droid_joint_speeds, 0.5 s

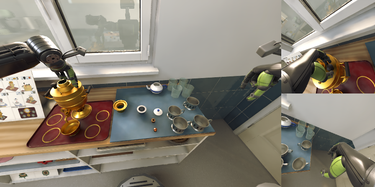R joints 124 93 -84 124 79 -105 52, 341 -441 303, -1 -1 -100, 88 -48 0, 38, tips 15 10 124, 15 84 125, 6 43 74, -10 40 66, -22 39 60. L joints 117 51 -107 98 72 -82 73, 554 298 244, -1 0 -100, -89 -46 1, 27, tips 15 -26 124, 24 -68 125, 7 -69 125, -10 -41 66, -22 -39 60. Torso joints 329. Base. Head -6 42. Camera 104 -9 544, 74 -7 -67, -10 -100 0

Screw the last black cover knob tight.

[0.00, 0.00, 0.00, 0.00, 0.00, 0.00, 0.00, 0.60, 0.000, 0.000, 0.000, 0.000, 0.000, 0.000, 0.000, 0.000, 0.000, 0.000, 0.000, 0.000, 0.000, 0.000, 0.000, -0.01, 0.03, 0.01, 0.02, -0.01, 0.04, -0.05, 0.82, -0.002, -0.010, 0.000, 0.000, 0.009, 0.000, 0.000, 0.013, 0.000, 0.000, 0.000, 0.000, 0.000, 0.000, 0.000, 0.000, 0.000, 0.000, 0.000, 0.00, 0.00]
